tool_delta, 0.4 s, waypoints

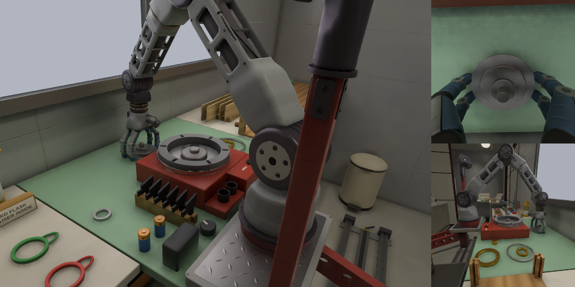R -237 472 901, 0 100 0, -52 0 -86, 102, tips 19 -59 146, 18 59 146, -18 58 146, -18 -59 146. Base. Camera 486, 3 43 90, 100 -6 0

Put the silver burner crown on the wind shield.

R501500500500500500483t500512502i500472500m500473500r500526500
